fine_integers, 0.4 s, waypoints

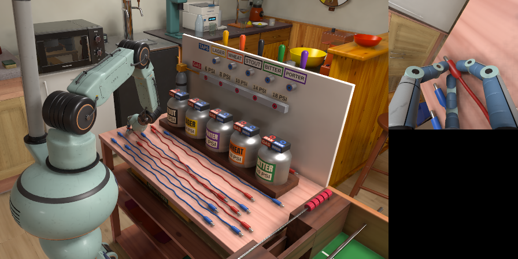R 419 439 15, -6 77 -64, 6 -63 -77, 17, tips 0 -17 147, 15 5 146, -16 5 146. Base. Camera -305 -945 844, 57 67 -47, 78 -63 3
41880,43904,1550,-22601,-986,349,1691,0,-1701,14669,1513,511,14580,-1571,465,14592,0,0,0

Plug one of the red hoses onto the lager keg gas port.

41845,44052,1166,-22643,-947,372,0,0,-218,13881,-383,-203,13544,351,-236,13543,4,-10,0
